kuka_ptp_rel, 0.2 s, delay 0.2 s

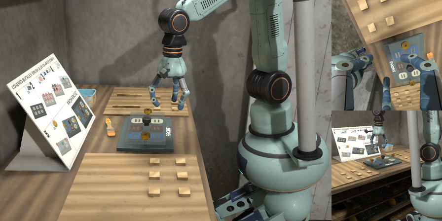R joints -24 -7 117 -5 59 73, 317 137 174, 0 1 -100, 68 -74 0, 71, tips 0 -43 147, 38 22 146, -37 21 147. Torso joints 150. Base. Camera 361 1170 539, -3 -93 -36, -100 2 3

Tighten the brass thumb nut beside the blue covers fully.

PTP_REL {A1 -1.46, A2 -2.19, A3 1.38, A4 -0.25, A5 0.95, A6 1.49}
GRIP(71.1)
